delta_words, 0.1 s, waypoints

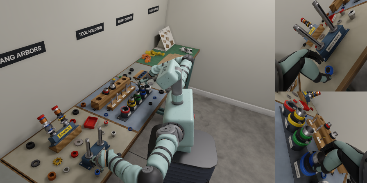R 95 896 1436, 0 100 0, -100 0 -3, 32, tips 12 16 105, 18 61 106, 4 59 106. L -165 931 641, 0 100 0, 79 0 -61, 43, tips 13 -11 105, 20 -67 105, 5 -67 105. Base. Camera 1002, 3 55 84, 100 -6 0

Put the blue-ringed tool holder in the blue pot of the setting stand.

R left 10 up 40 tipaway 0 open 6t500497500i500504500m500503500 L right 1 up 1 near 1 tipaway 1t500500500m500500500 B500500500
